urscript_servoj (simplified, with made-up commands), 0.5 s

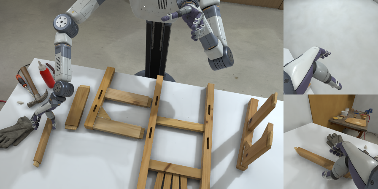R joints 63 36 -84 54 -159 54 -47, 759 -415 863, 55 9 -83, 25 -97 7, 71, tips 15 3 124, 21 89 125, 4 90 125, -12 90 121, -27 90 109. L joints 55 24 -31 139 -13 -89 123, 527 140 1404, 84 -53 15, -50 -84 -21, 96, tips 15 12 123, 21 -106 124, 4 -106 125, -13 -107 122, -28 -104 102. Torso joints 754. Base. Camera 1133 150 1887, -54 -12 -83, -22 98 0
right: servoj([1.0995, 0.6347, -1.4594, 0.9401, -2.7688, 0.9394, -0.8129])
right: rq_move(66)
right: set_thumb([0.015, 0.003, 0.124])
right: set_index([0.021, 0.089, 0.125])
right: set_middle([0.004, 0.090, 0.125])
right: set_ring([-0.012, 0.090, 0.121])
right: set_little([-0.027, 0.090, 0.109])
left: servoj([0.9645, 0.4271, -0.5400, 2.4279, -0.2214, -1.5611, 2.1404])
left: rq_move(0)
left: set_thumb([0.015, 0.012, 0.123])
left: set_index([0.021, -0.106, 0.124])
left: set_middle([0.004, -0.106, 0.125])
left: set_ring([-0.013, -0.107, 0.122])
left: set_little([-0.028, -0.104, 0.102])
set_torso([0.754])
set_base([0.000, 0.000, 0.0000])

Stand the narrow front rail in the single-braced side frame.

right: servoj([1.1379, 0.5705, -1.5904, 0.8171, -2.7140, 0.8568, -0.7541])
right: rq_move(111)
right: set_thumb([0.015, 0.011, 0.124])
right: set_index([0.021, 0.080, 0.125])
right: set_middle([0.004, 0.080, 0.125])
right: set_ring([-0.012, 0.081, 0.121])
right: set_little([-0.027, 0.083, 0.110])
set_base([0.000, 0.000, -0.0001])
